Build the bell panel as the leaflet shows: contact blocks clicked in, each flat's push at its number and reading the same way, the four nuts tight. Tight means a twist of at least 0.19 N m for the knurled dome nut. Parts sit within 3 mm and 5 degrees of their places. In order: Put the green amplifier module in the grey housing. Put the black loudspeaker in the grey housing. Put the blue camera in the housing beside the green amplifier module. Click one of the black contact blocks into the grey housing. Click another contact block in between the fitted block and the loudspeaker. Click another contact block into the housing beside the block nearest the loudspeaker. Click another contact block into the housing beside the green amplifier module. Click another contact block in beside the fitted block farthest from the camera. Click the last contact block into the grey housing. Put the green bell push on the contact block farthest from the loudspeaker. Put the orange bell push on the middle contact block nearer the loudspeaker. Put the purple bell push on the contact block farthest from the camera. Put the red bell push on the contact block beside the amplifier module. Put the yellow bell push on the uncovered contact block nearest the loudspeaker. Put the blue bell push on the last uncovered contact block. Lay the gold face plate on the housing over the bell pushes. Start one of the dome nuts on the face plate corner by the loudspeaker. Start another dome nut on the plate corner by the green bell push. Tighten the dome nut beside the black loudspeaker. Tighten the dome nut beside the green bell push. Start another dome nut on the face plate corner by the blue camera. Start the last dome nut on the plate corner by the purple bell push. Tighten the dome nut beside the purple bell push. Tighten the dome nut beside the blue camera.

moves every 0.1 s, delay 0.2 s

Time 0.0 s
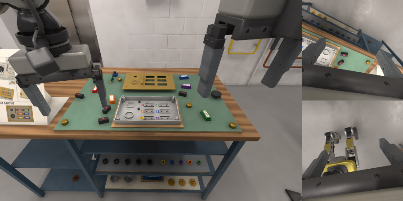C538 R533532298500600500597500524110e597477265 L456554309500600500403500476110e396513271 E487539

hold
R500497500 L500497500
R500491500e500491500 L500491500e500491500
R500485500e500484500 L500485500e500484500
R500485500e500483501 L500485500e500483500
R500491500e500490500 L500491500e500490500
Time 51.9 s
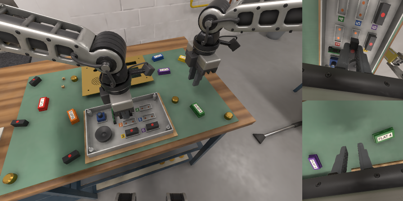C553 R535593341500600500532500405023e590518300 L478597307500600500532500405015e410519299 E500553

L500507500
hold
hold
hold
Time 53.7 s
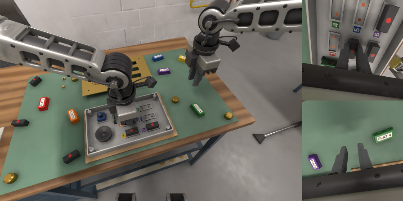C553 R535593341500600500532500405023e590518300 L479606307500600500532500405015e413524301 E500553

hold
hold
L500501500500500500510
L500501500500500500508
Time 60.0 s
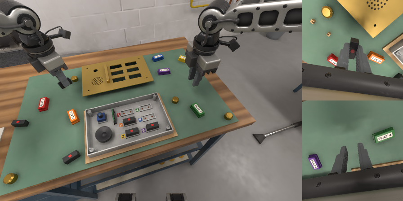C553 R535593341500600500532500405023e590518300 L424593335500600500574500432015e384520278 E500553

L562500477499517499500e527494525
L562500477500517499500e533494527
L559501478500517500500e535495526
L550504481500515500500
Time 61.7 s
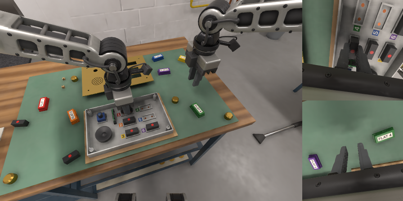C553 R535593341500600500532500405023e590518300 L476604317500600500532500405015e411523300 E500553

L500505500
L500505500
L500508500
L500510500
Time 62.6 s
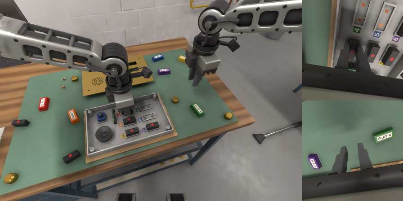C553 R535593342500600500532500405023e590518300 L476607317500600501532501405015e411525301 E500553

L500501500
hold
hold
L500501500499499500510
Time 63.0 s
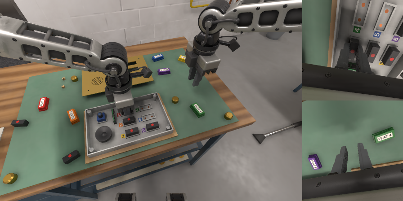C553 R535593341500600500532500405023e590518300 L476606317500600500532500405015e411524300 E500553

L500501500499499500508
L500500500500500500500
L500494500
L500487500
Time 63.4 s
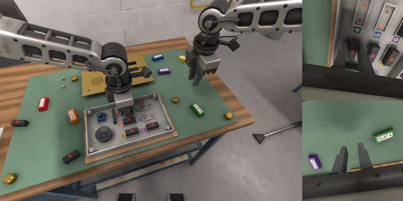C553 R535593341500600500532500405023e590518300 L476607317500600500532500405023e411525300 E500553

L500478500
L500472500e498482497
L500475500
L500483500
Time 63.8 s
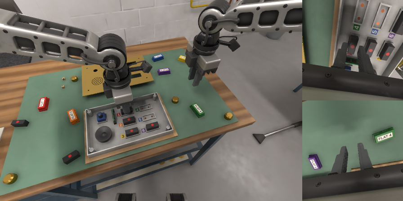C553 R535593341500600500532500405023e590518300 L476600317500600500532500405023e410522300 E500553

L500492500
L500497500
hold
hold
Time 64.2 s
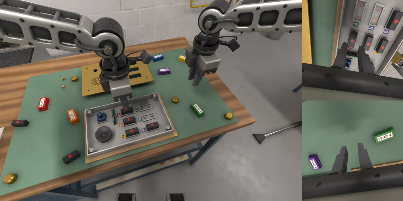C553 R535593341500600500532500405023e590518300 L476593317500600500532500405023e409517299 E500553

B500500504
B500500516
B500500533
R499500500 L499500500 B500500550
R498500500 L498500500 B500500561
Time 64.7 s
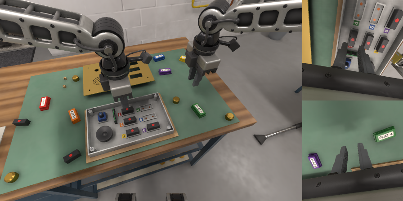C553 R535593341500600500532500405023e590518300 L476593317500600500532500405023e409517299 E500553

B500500567
B500500567
B500500563
B500500553
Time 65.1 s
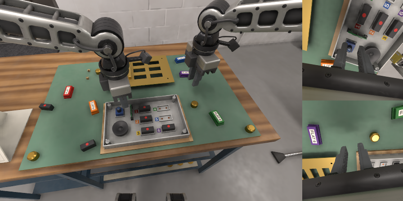C553 R534593341500600500532500405023e590518300 L475593317500600500532500405023e409517298 E500553

B500500539
R501500500 L501500500 B500500521
hold
R502500500 L502500500
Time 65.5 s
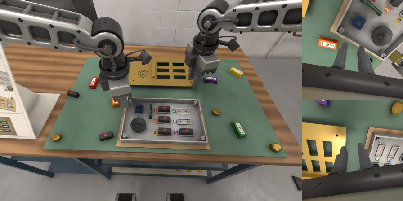C553 R535593341501600500532500405023e590518300 L476593317500600500532500405023e409517298 E500553

hold
R500500500
hold
hold
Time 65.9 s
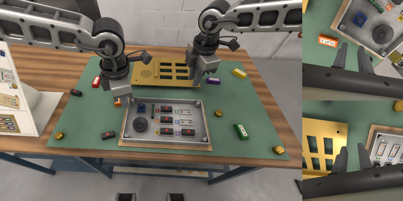C553 R535593341500600500532500405023e590518300 L476593317500600500532500405023e409517299 E500553

hold
R505500499 L496500494
R512500499 L492500485500500500504
R523500498 L484500472500501500500
R533500497 L479501461500501500503
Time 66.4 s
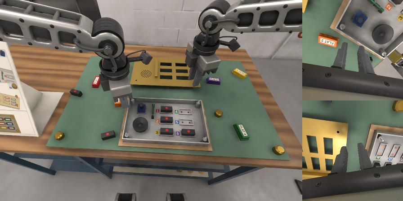C553 R535593341500600500532500405023e591518299 L475593316500600500532500405023e409517298 E500553

R544500496 L477507459500501500500
R550500495 L480512464
R548500495 L486514476
R540500496 L493512487
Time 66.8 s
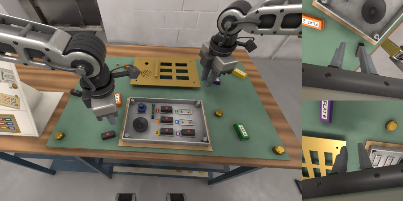C553 R549593340500600500532500405023e600518293 L468595302500600500531500405030e400517293 E500553

R527500498 L497508495
R516501499 L499503499500501500503
R507500500 L500500500
R503500500
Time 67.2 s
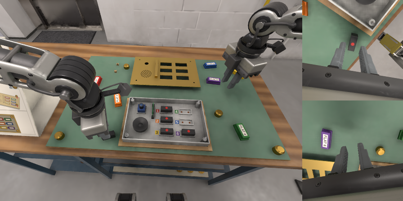C553 R566593339500600500532500405023e610520285 L464599294500600500531500405030e396520290 E500553

hold
hold
hold
hold
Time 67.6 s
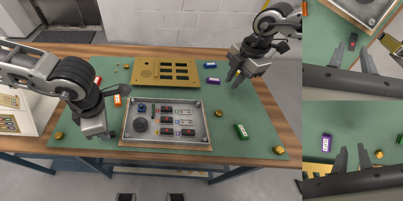C553 R568593339500600500532500405023e610520284 L464599294500600500530500405033e396520290 E500553

L500505500
L500510500e504501503
L500514500e505503504
L500514500e503506503
Re499498500 L500513500e503509503
L500510500
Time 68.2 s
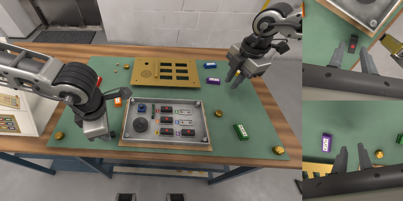C553 R568594339500600500532500405023e610520284 L464603294500600500530500405033e397521291 E500553

L500505500
hold
L500500500
L500500500500499500467
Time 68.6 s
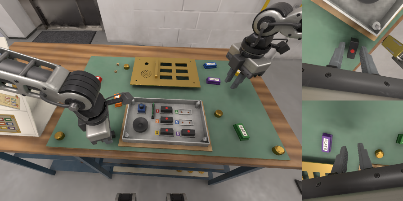C553 R568594339500600500532500405023e610519284 L464607294500600500530500405033e398524292 E500553

hold
hold
hold
hold
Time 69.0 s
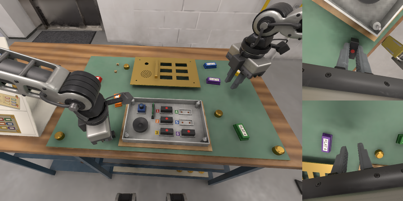C553 R568594339500600500532500405023e610519284 L464607294500600500531500405015e398524292 E500553

hold
L500494500
L500487500
L502476500500501500500
L506470501
L517472504500502500500
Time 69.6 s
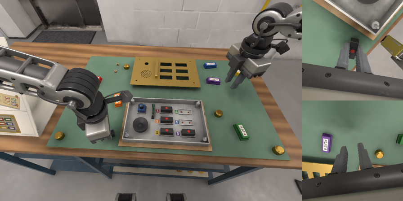C553 R568594339500600500532500405023e610519284 L464605294500600500531500405015e397522291 E500553

L528480506499505500500
L541490508499507501500
L551496510500508500500e553497526
L558500511501509500500e557500524
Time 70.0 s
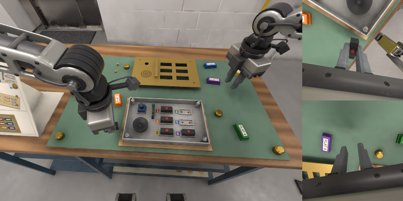C553 R568594339500600500532500405023e610519284 L471594296500600500527500404015e402517294 E500553

L559500511500509499500e557503518
L560500511500509499500
L559500512500509499500
L557500511501509499500
